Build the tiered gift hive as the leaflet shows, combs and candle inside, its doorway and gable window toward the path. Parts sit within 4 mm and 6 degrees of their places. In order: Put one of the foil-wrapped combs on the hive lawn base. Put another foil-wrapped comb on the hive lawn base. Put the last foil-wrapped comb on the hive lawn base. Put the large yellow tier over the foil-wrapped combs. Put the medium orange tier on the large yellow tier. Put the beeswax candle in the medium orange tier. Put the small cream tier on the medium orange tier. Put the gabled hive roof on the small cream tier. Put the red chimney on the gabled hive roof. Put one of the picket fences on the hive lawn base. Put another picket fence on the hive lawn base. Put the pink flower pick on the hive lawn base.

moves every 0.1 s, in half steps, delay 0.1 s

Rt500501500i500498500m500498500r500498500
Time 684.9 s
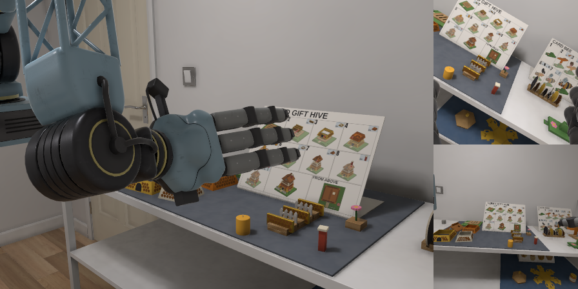C512 R511537401554520582581461456152t500408676i530590678m500590678r470590678e449420392

Rt500493496i500500499
Rt500508503m500482506r500482506
Rt500518506i500499499m500482505r500482505
Rt500520508i500497500m500482505r500482505
Rt500516505i500496500m500482503r500482503
Rt500511503i500495501m500482503r500482503
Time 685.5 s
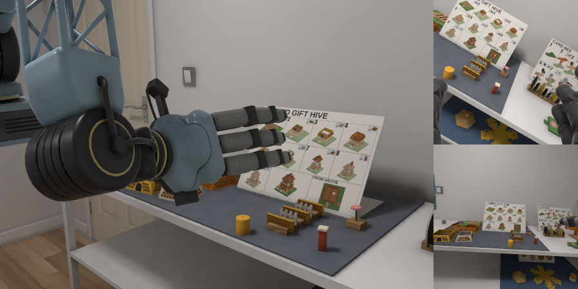C512 R511537401554520582581461456126t500421681i530587678m500571684r470571684e449420392

Ri500495501m500485502r500482502
Rt500507501i500494500m500489500r500482501
Rt500507500i500495500r500482500
Rt500507500i500495500m500495499r500482499
Rt500507500i500494500m500495499r500482498
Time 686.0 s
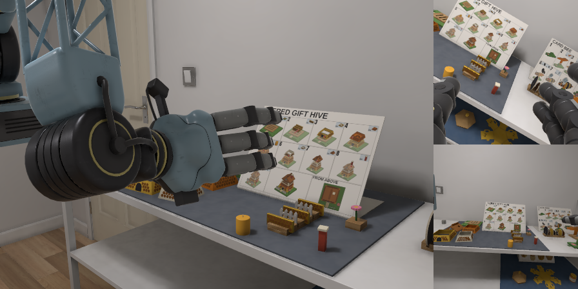C512 R510537401554520582581461456095t500433683i530579678m500551685r470544686e449420392

Rt500509500i500494500m500495499r500482498
Rt500510500i500494500m500495499r500483497
R501502516501500498500t500510499m500495499r500483496
R501504540500498496500t500510498m500495498r500483495
R506508573500498491500t500510498m500495498r500484494
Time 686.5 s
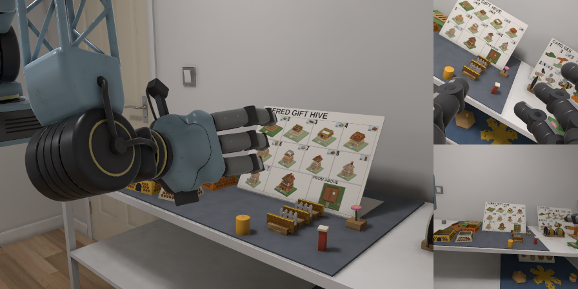C512 R511538402554520582581461456079t500443683i530572678m500545684r470520683e449420392

R508510603501500489500t500510497i500499500m500496498r500484494
R508512621502500490500t500511497m500495498r500484493
R507514624502502492500t500510496m500495498r500485492e521496527
R507512624502504492500t500510496m500495498r500485492e521498527
R507512624501506494500m500495498r500488492e523498531
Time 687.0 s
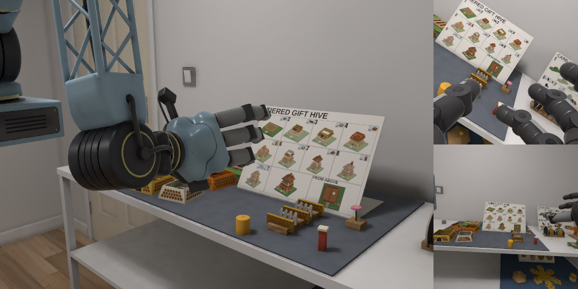C512 R513541431556514582577454455054t500460678i530571678m500537680r470494672e455419399

R509512625497506497500m500496498r500491493e527498537
R509512625495506497500r500494494
R507512624495508497500m500499499r500496495
R507512624492508498500r500497495
R507512624489508499500r500497495
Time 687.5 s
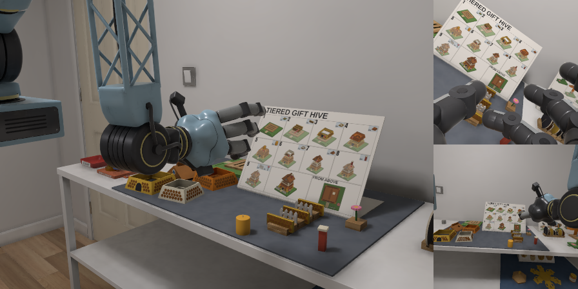C512 R515543459561513578573450452044t500465676i530571678m500532678r470483663e461419407

R507510624487508499500r500497495
R507512624484508497500r500497495
R509512625481508498500r500497495
R509510625479508497500r500498495
R507510624480510495500r500498495
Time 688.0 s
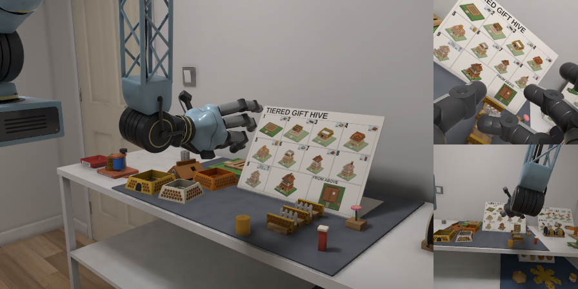C512 R518547494567522571568443454044t500465676i530571678m500532678r470478655e472417431

R506510622479510493500r500498495
R507512620479510493500r500498495
R507510618479512493500r500499495
R507508613482514492500r500499495
R507508609483514490500r500499495
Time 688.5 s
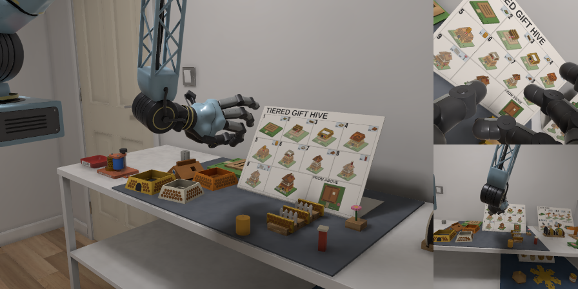C512 R520550522573529562562432460044t500465676i530571678m500532678r470475648e477417454

R509508605484516491500r500499495
R508510603487518490500r500499495
R507508600489520491500r500499495
R506510597493522490500r500499495
R507508596495526491500r500499495
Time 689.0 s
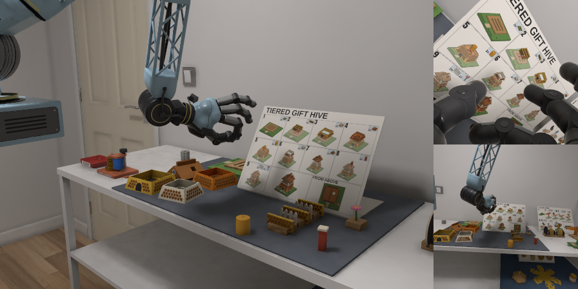C512 R522553551583530546549422461044t500465676i530571678m500532678r470474639e480423488

R508510594498528490500r500500495e505550599
R508508594502530492500r500500495
R507508589505532494500r500500495
R507508589510536493500r500500495
R506510587513538495500r500500495
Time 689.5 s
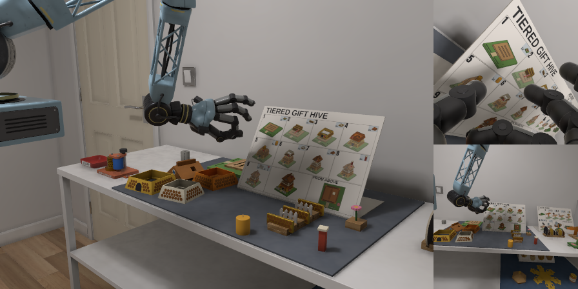C512 R524555574594524525533420450044t500465676i530571678m500532678r470473631e480437512

R507512585519540498500r500500495
R508512583522542499500r500500495e500578568
R507514580526544501500r500501495
R506516578531544505500r500501495
R507516576534546507500r500501495
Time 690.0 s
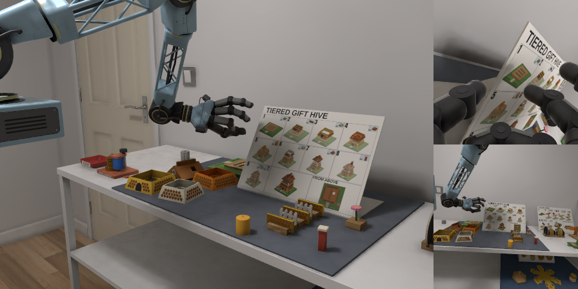C512 R525559594597522493511431428044t500465676i530571678m500532678r470474623e479456530

R506516573537546510500
R507520571541546512500
R508520570543546516500
R508522563544546518500
R508524559544544520500
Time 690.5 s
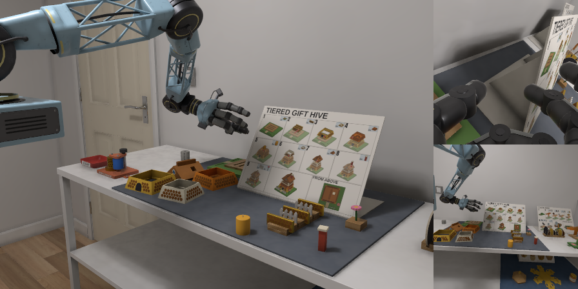C512 R527564612584540464481460410044t500465676i530571678m500532678r470475620e476475541

R508526554545542523500e496556518
R508528550545540523500e501556507
R510532546546540525500e501552507
R510540540544540529500
R508542535543538531500
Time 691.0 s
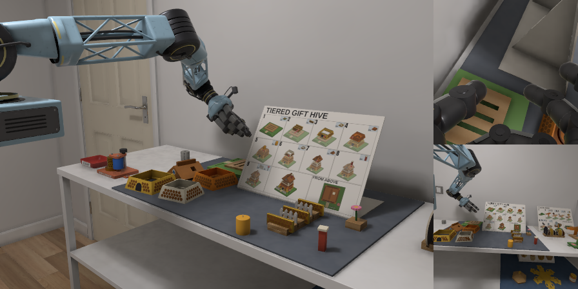C512 R528573625556571458451488414044t500465676i530571678m500532678r470475619e475489545

R507548528539536529500
R508556521536534527500
R507560514526524521500
R503556508513510510500
R499538502
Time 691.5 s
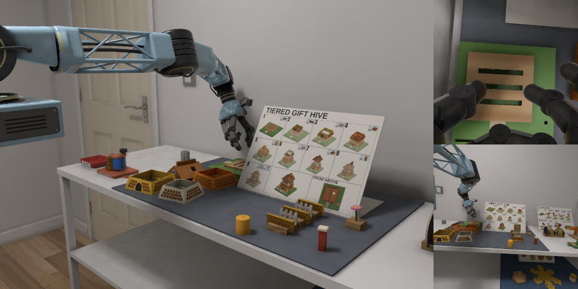C512 R529587631527591469430496429044t500465676i530571678m500532678r470475619e475501545

hold
R500502500
hold
hold
R502508501
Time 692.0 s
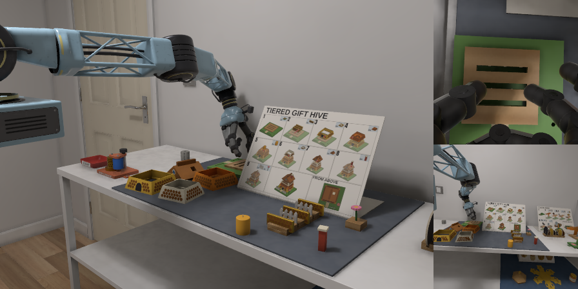C512 R529591631527591469430497429044t500465676i530571678m500532678r470475619e475502545

R506520501
R506532501
R504538502
R502532501
R501524498
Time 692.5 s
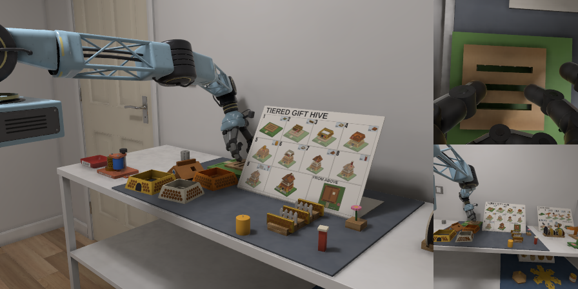C512 R530596632527591469430497429044t500465676i530571678m500532678r470475619e473505547

R496512494
R489504482
R484502473
R481502469t500502499
R481502469m500503501
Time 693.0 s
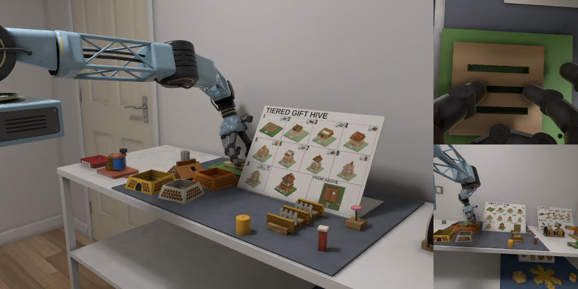C512 R528599628528591470430498428043t500464676i530571678m500531678r470475619e478504541

R482504472499502502500t500503499m500504501
R489502477t500503500m500506502
R493504486m500503501
R498504495t500502501m500499500
Rm500497499
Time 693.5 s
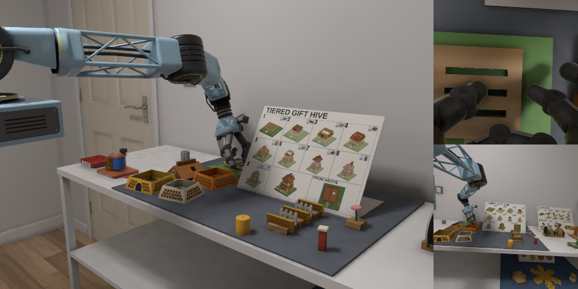C512 R524599623528591470430498429046t500466675i530571678m500536679r470475619e482502536

Rt500501501
R501500498t500500501
R501492498t500499501
R503488503500500500500
R501486512t500499500
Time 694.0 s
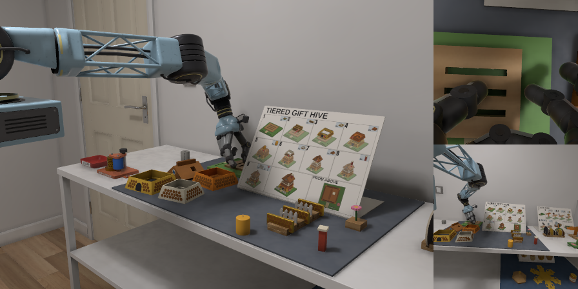C512 R525598623527591470430498429044t500466677i530571678m500533678r470475619e482501536

R500490513t500500499
hold
hold
hold
Rt500496500m500504500
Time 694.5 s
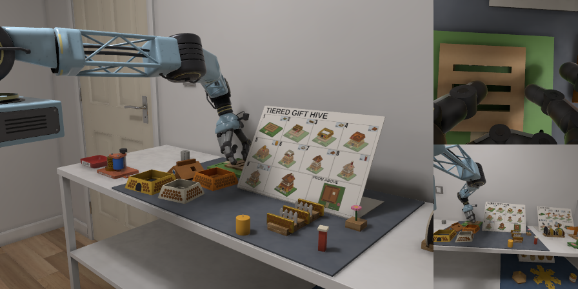C512 R525596625528591470430498429044t500466676i530571678m500533678r470475619e481501537

Rt500475501m500516502
Rt500474501m500517502
Rt500474500m500517501
Rt500479499m500517500
Rt500484499m500517499
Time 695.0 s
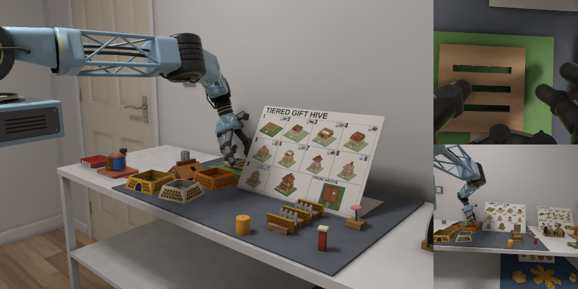C512 R525596625528591470430498429082t500443677i530571678m500549680r470475619e481501537

Rt500487499m500517498
Rt500489499m500516498
Rt500491500
Rt500494500
Rm500502500
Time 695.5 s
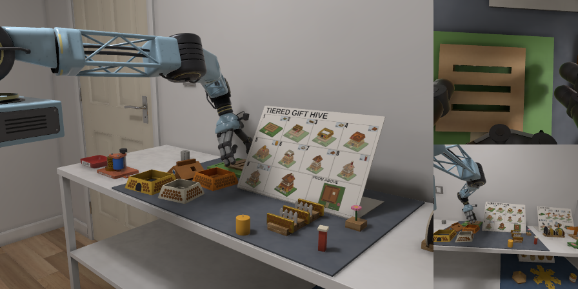C512 R525596625528591470430498429128t500423676i530571678m500574678r470475619e481501537

hold
hold
R502500505
R505500513
R504502520
R502502519
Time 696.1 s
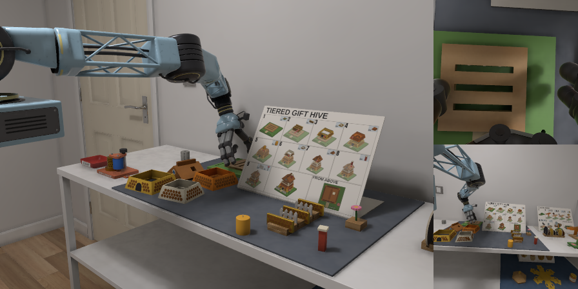C512 R526597627528591470430498429131t500421676i530571678m500575678r470475619e479502540

R502500519
R505500518
R504500520
R505500518
R503500517
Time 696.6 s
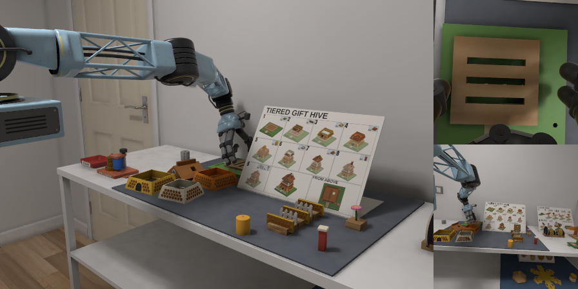C512 R527597632527591470430498429131t500421676i530571678m500575678r470475619e474504546

R501502516
R502502510
hold
hold
hold
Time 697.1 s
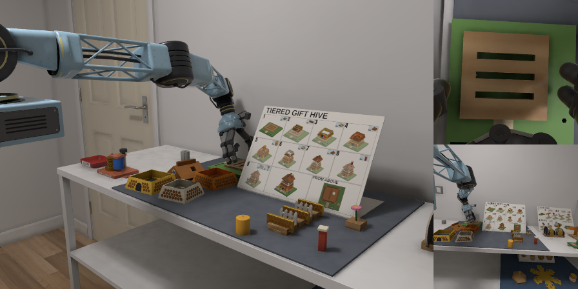C512 R527597634528591470430498429131t500421676i530571678m500575678r470475619e472506549

R500506500
R500512500
R500518500
R500516500
R494508495
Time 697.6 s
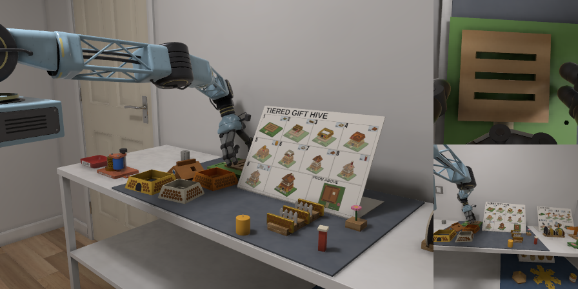C512 R527600634528591470430498429131t500421676i530571678m500575678r470475619e471507549

R488502488
R484498482
R482498481
R482500481t500499500
R482502481t500498500
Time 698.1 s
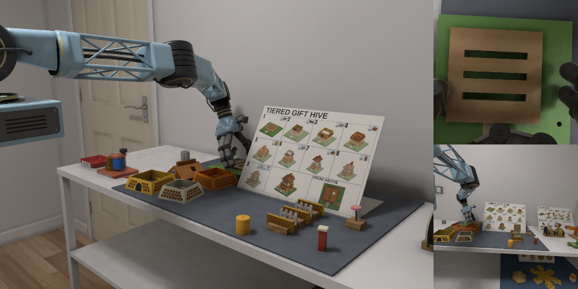C512 R524600631528591471430499429132t500419676i530571678m500575678r470475619e475505545

R484502482t500497500
R484502482t500497500e515502481
hold
Rt500502500
R498502499t500506501
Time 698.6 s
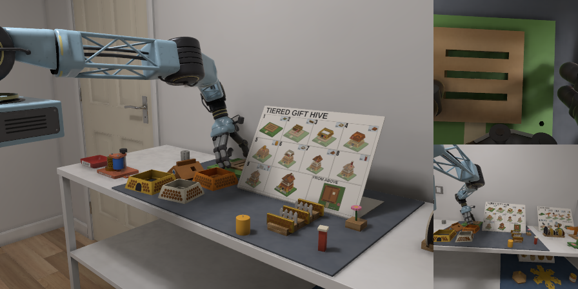C512 R520600627529591471430499429138t500413675i530571678m500575678r470475619e480504539

Rt500509501
Rt500512502
Rt500514502
Rt500513503
Rt500510503
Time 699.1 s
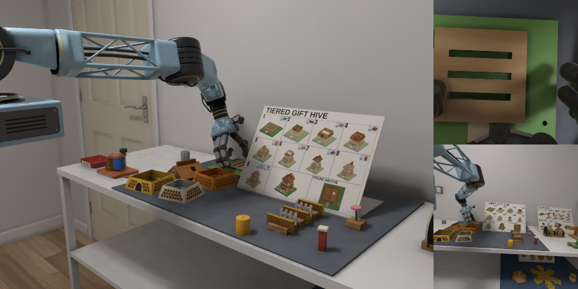C512 R520600627528591471430499429131t500420675i530571678m500575678r470475619e480504539

Rt500505504
Rt500507502m500490501
Rt500521501m500489501
Rm500490501
Rt500519501m500492500
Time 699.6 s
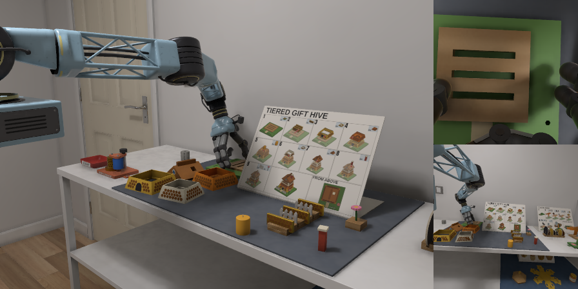C512 R521600628529591471430500429117t500426677i530571678m500566679r470475619e480503539

Rm500494499
Rm500495499
hold
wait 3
R497504497
R496504494
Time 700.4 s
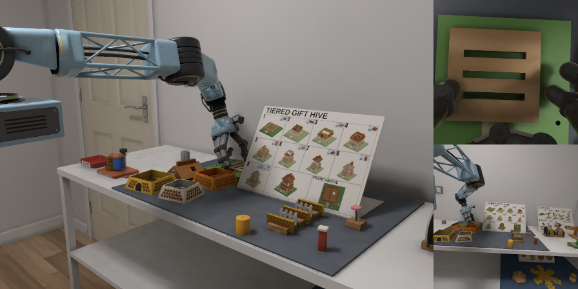C512 R521600628529591471430500429102t500433677i530571678m500559678r470475619e480503539

R494504493
R493504492
R493504492
R493504492
R494504493
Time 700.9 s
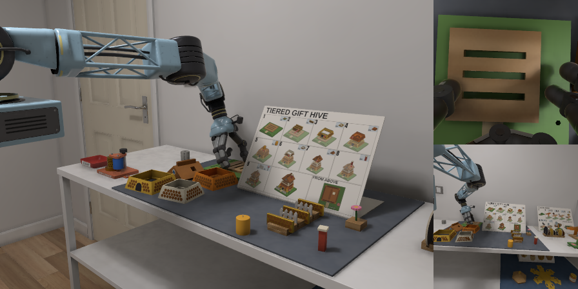C512 R519600626529591471430500429102t500433677i530571678m500559678r470475619e481503537

R494504493
hold
hold
hold
R497486497
R497464492
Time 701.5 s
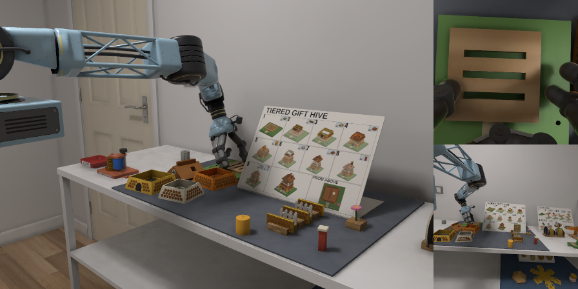C512 R519600626529591471430499429102t500434677i530571678m500559678r470475619e482502537

R495438478499496502500
R491426458499488502500
R488440435501480503500
R485462418501474503500e555456400
R482484406502470505500
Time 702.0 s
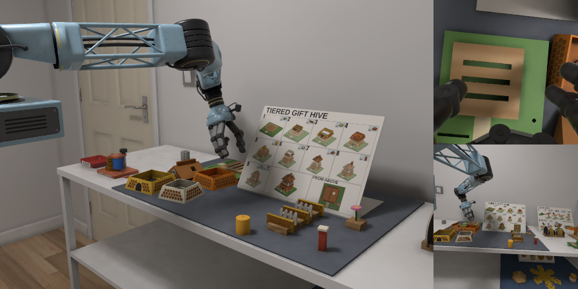C512 R516586616531592474438499422094t500441678i530571678m500559678r470475619e492489520

R481494399501466507500
R484500391501464507500
R488500391499462506500
R496502390499462506500e529476370
R502502391499464506500e523482370
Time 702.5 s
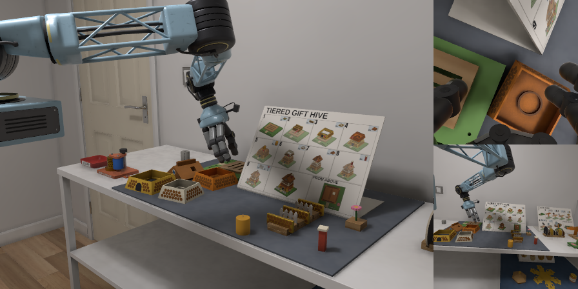C512 R512585593534593485462499407094t500441678i530571678m500559678r470475619e501482495

R511502390501464507500e516484364
R518500394501464507500e507480369
R528500396499462506500e500480370
R535502400499462506500e493482376
R544502404499464506500e488486378
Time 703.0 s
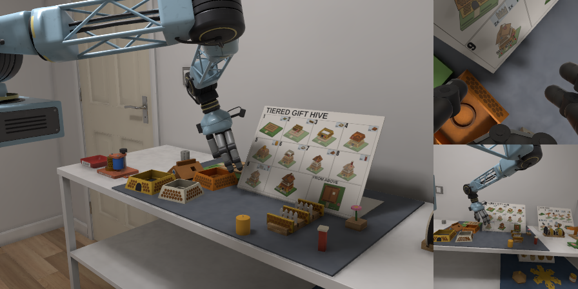C512 R515585566532595497495498400094t500441678i530571678m500559678r470475619e504477461

R553502408499464506500e483488384
R562500412497464505500e480488396
R569500417497464505500e478494404
R574502424497464505500e478500413
R581502429499462506500e479502426
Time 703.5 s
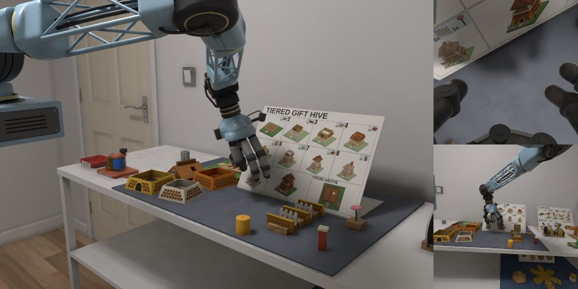C512 R531585541527596506531498405094t500441678i530571678m500559678r470475619e498474429

R583500435497462505500e481504441
R587500436498462504500e484514449
R586500438498464504500e488518459
R588500437498464504500e490522465
R585504440497468503500e494526475
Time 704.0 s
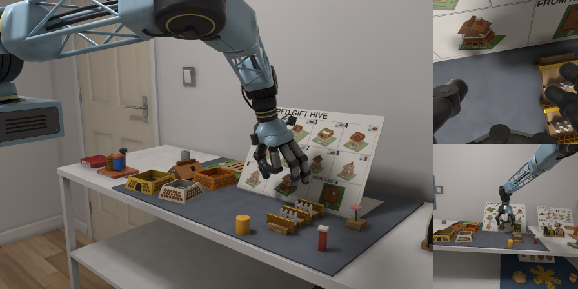C512 R553585524519597512560498420094t500441678i530571678m500559678r470475619e495477417

R581510443497476501500e499534484
R562518456498486499500e500526491
R537526473e503524499
R514522489
R505510498500500500500
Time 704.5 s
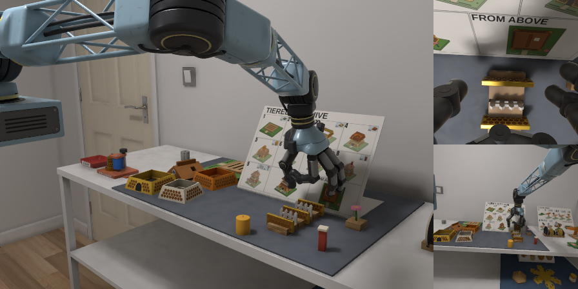C512 R568590513516598514572498431094t500441678i530571678m500559678r470475619e495484414

hold
hold
R496516498
R495532496
R497542497497502501500
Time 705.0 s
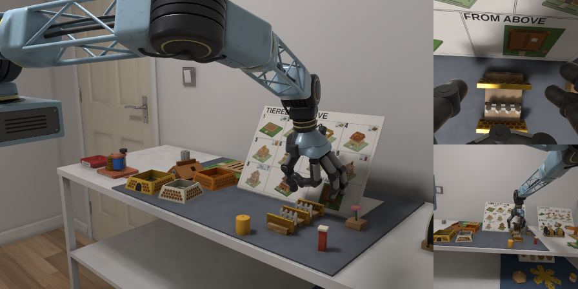C512 R568592513516598514572498431094t500441678i530571678m500559678r470475619e495486414

R500538500
R499522502500500500500
hold
hold
hold
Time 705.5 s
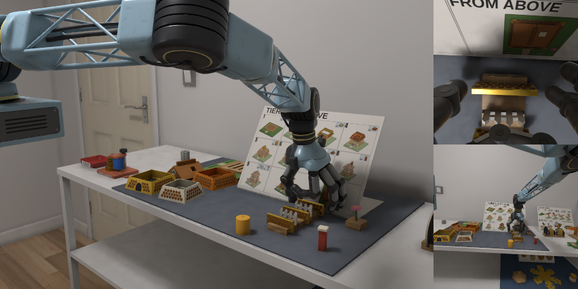C512 R568598512515598513572498430094t500441678i530571678m500559678r470475619e495488415

Rt500515497m500490500
Rt500511498m500483500
Rt500507499
Rm500486500
Rt500499500m500484499
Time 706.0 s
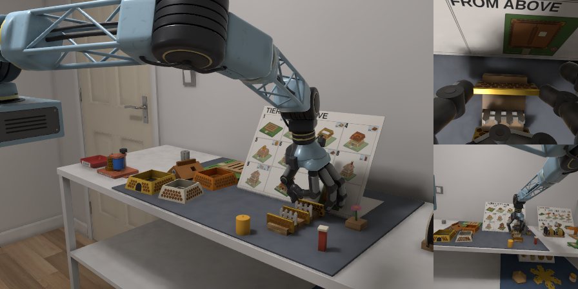C512 R568598512515598513572498430076t500449676i530571678m500549679r470475619e495488415

Rt500501499m500484498
Rt500504499
Rt500508499
Rt500513499
Rt500517498
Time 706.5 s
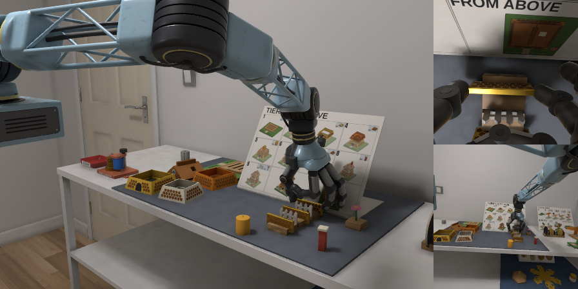C512 R568599512515598513572498430075t500445676i530571678m500543678r470475619e495488415

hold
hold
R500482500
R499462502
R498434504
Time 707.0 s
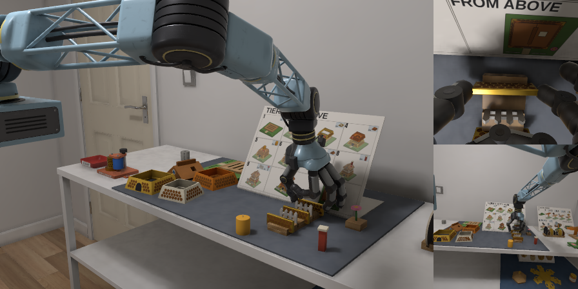C512 R568598512515598513572498430074t500449675i530571678m500547679r470475619e495488415

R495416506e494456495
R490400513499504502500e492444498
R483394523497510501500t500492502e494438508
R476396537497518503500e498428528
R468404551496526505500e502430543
